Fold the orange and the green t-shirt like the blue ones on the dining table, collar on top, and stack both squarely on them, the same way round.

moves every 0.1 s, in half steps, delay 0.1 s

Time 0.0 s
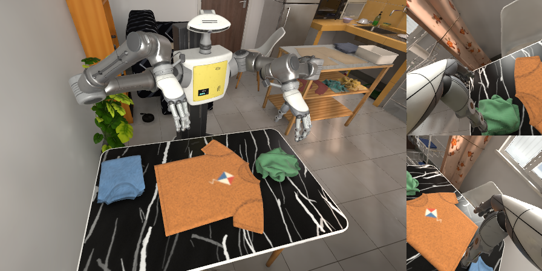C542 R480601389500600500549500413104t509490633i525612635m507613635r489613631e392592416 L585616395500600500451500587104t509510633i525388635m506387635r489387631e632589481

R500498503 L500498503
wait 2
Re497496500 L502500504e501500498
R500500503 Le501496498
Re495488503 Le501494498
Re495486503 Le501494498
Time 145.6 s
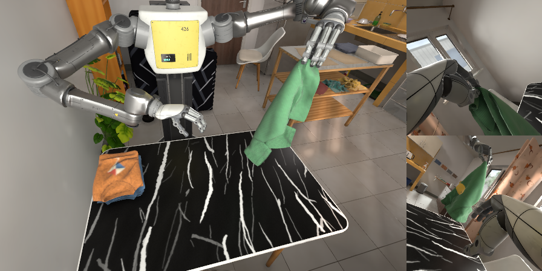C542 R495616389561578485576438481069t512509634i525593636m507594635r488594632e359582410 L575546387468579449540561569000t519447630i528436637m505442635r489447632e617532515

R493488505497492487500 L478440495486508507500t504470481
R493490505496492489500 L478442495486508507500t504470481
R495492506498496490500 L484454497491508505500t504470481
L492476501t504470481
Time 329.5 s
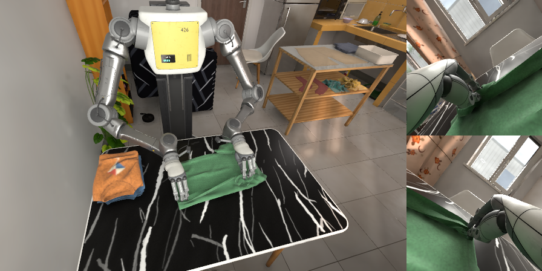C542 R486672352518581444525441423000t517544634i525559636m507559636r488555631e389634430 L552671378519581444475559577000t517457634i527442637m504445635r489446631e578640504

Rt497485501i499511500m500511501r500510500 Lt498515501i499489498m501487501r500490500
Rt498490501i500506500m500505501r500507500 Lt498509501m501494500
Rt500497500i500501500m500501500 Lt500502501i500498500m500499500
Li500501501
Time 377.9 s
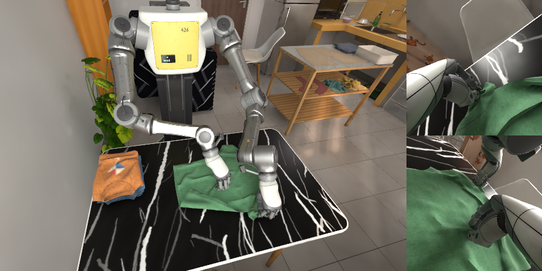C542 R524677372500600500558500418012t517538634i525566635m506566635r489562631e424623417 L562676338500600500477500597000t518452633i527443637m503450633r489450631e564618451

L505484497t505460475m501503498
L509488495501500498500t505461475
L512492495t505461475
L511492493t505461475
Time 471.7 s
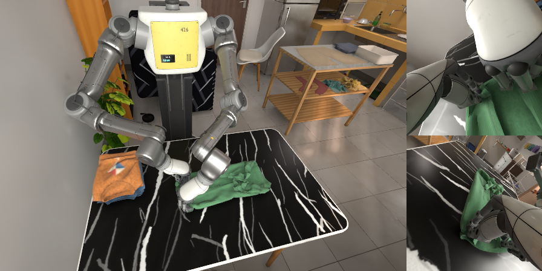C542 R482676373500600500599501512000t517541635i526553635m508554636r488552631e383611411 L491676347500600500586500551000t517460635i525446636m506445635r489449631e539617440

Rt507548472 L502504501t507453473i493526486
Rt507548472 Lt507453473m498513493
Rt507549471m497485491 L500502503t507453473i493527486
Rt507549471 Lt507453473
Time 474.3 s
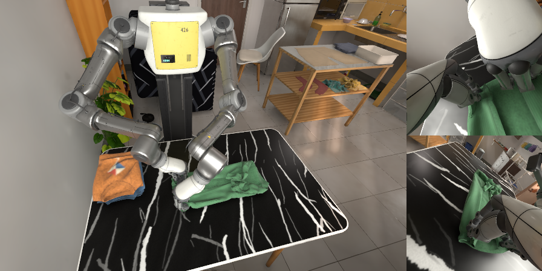C542 R478674374500600500600500508000t518549633i526551635m506547633r488552631e378610412 L486674347500600501587500549000t517457634i526444636m504448634r489450631e537616439

R473496504502506501500t505537476 L469494503500504500500t506455473
R472496503500506500500t505537476 L467494502500504500500t506455473
R471494504500504500500t505537476 L466494503498504499500t506455473
R471494504500504500500t505537476m500498499 L468494505498506499500t506455473
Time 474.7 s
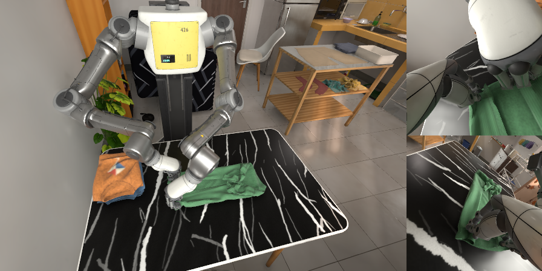C542 R472673374500600500600500505000t519552632i527554636m505541629r488552631e372609415 L480673347500600501589500546000t517457634i526444636m504449634r489449631e532614437

R482496503500504500500t505537476 L476494504t506455473
R493498502t505537476 Lt506455473
Rt499494502i497498499m501513506r500502500 Lt506455473
Rt499492502i498501500m501514506r500503500 L502498504t506455473
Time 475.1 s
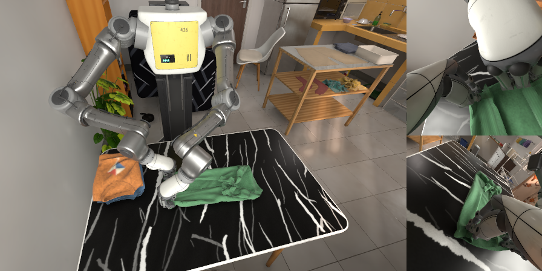C542 R467672375500600501600500502000t519553632i527554636m505541629r488552631e368608416 L474672347501600500590499543000t517457634i526445636m504449634r489449631e529613436

Rt499493501i499501500 Lt506455473
Rt506528484i494477490m500494498r500498500 Lt506455473
Rt509538475i491470485m499490495 Lt506455473
Rt508537476i492470484 Lt506455473
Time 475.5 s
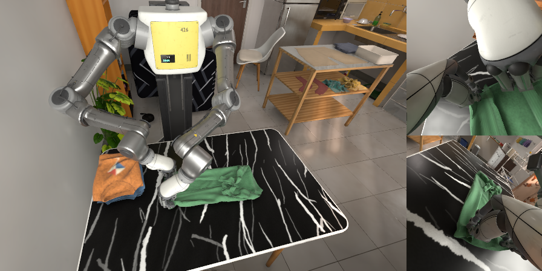C542 R467672375500600501600500502000t519550632i526557637m507548632r488554631e368608416 L474672347501600500590499543000t517457634i526444636m504449634r489449631e529613436

Ri492470484m498492495 Lt506455473
Rt505537477 Lt506455473
Rt505536478 Lt506455473
Rt505535477m500497498 Lt506455473
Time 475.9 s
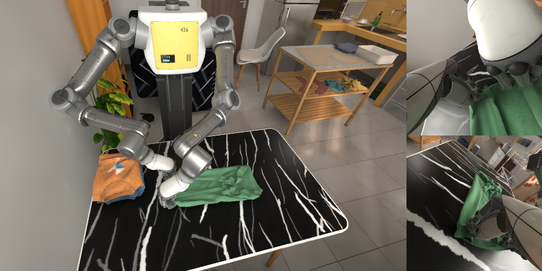C542 R467672375500600501600500502000t519553631i527556636m506542630r488552631e368608416 L474672347501600500590499543000t517457634i526445636m504449634r489449631e529613436

Rt498492502i498499499m501513505r500504500 Lt506455473
Rt498491502i498499500 Lt506455473
Rt500501499i497493498m501508504 Lt506455473
Rt502510495i497489496m500502501 Lt506455473
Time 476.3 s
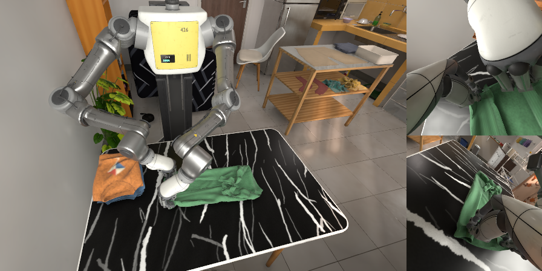C542 R467672375500600501600500502000t519550632i527559637m506549632r488555631e368608416 L474672347500600500590499543000t517457634i526444636m504449634r489449631e529613436

Rt500502499i499494498m500504502 Lt506455473
Rt500497500i499497499m500505503 Lt506456473
Ri499497499 Lt506456473
Lt506455473
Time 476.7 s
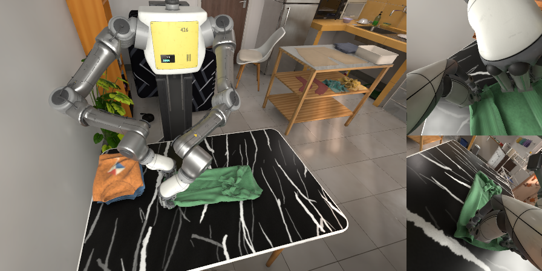C542 R467672375500600501600500502000t519550632i527558637m506549633r488556631e368608416 L474672347501600500590499543000t517457634i526444636m504449634r489449631e529613436

Lt506456473
Rt502509497i497488496m500498501r500496500 Lt506456473
Rt505524488i494478491m500493498 Lt506456473
Rt508537477i491471485m499489494 Lt506456473
Rt508537477m499491494 Lt506456473
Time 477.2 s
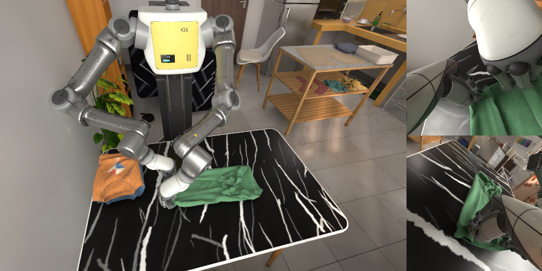C542 R467672375500600501600500502000t519550632i525556636m506546633r488552631e368608416 L474672347501600500590499543000t517457634i526445636m504449634r489449631e529613436

Ri493471484 Lt506456473
Rt508535478i491470484m499495497 Lt506456473
Lt506456473
Rt504534479m500498499 Lt506456473
Rt501504498i496490496m501510504r500504500 Lt506456473
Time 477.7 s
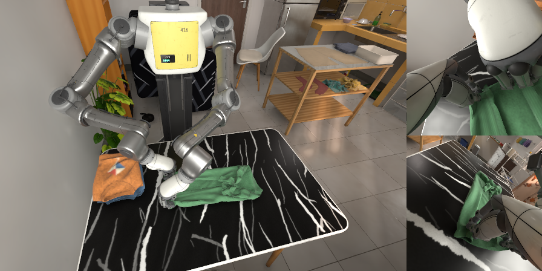C542 R467672375500600501600500502000t520555631i528557637m505541630r488552631e368608416 L474672347501600500590499543000t517457634i526444636m504449634r489449631e529613436

Rt499496500i497495498m501511504 Lt506456473
Rt499496500i498495498m501510504 Lt506456473
Rt502508496i497489496m500503502 Lt506456473
Rt500501499i498494498m500505502 Lt506456473
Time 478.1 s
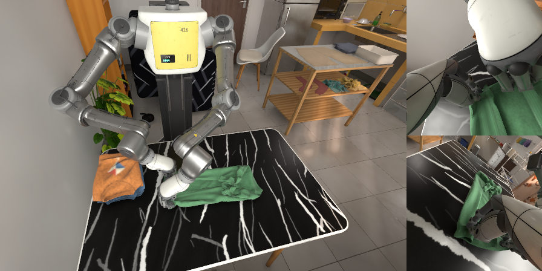C542 R467672375500600501600500502000t519551631i527558637m506548632r488555631e368608416 L474672347500600500590499543000t517456634i526444636m504449634r489449631e529613436

Rt499495501i498497499m500506503 Lt506456473
Rt502512494i495484494m500497500r500496500 Lt506456474
Rt506528484i492474488m499492497 Lt506456474
Rt508535478i490471485m499490495 Lt506456474
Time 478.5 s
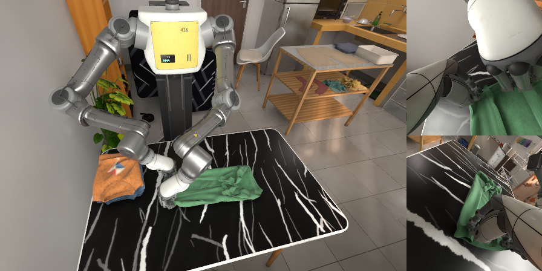C542 R467672375500600501600500502000t519552631i528556636m506547632r488554631e368608416 L474672347501600500590499543000t517456634i526444636m504449634r489449631e529613436

Rt508534479i490473486 Lt506456473
Ri490472485m498493496 Lt506456474
Rt507533479m499494497 Lt506456474
Lt506456474
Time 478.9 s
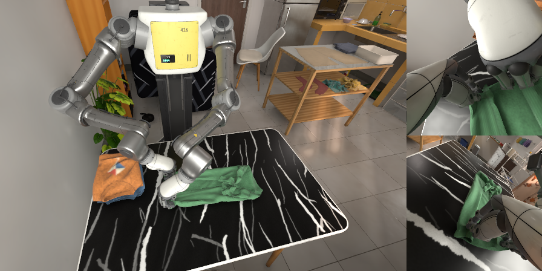C542 R467672375500600501600500502000t520556630i528557637m506542630r488552631e368608416 L474672347501600500590499543000t517456634i526444636m504449634r489449631e529613436

Rt501506498i495489496m500507503r500504500 Lt506456474
Rt500501499i496492497m501510504 Lt506456474
Rt500499499i497493498 Lt506456474
Rt502511494i495483494m500499501r500497501 Lt506456474
Rt506527485i492473488m499493498 Lt506456474
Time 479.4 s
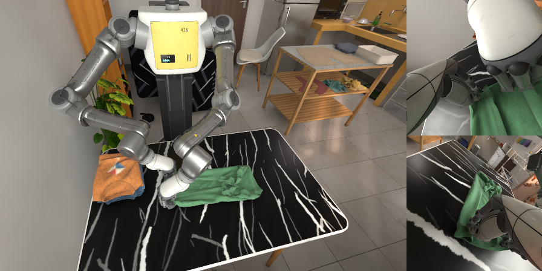C542 R467672375500600501600500502000t519553631i528559637m506547632r488555631e368608416 L474672347501600500590499543000t517456634i526444636m504449634r489449631e529613436

Rt508534479i490470485m499492496 Lt506456474
Ri490471485 Lt506456474
Rm499496497 Lt506456474
Ri490470484 Lt506456474
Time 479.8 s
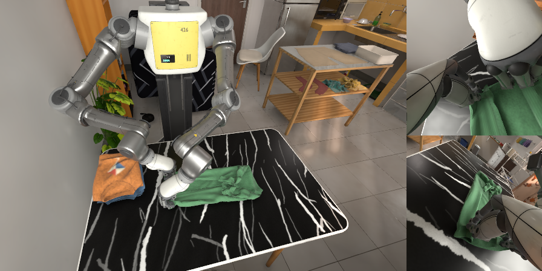C542 R467672375500600501600500502000t519554631i527557637m506543631r488552632e368608416 L474672347501600500590499543000t517456634i526444636m504449634r489449631e529613436

Rt499497501i497495498m501510504r500504500 Lt506456474
Rt498492502i498497499m501512505 Lt506456474
Rt500498499i497493498m500508503 Lt506456474
Rt503516491i494479492m500497499r500497500 Lt506456474
R506486505499500502500t507531481i491471486m499491496 L505486507500500503500t506456474
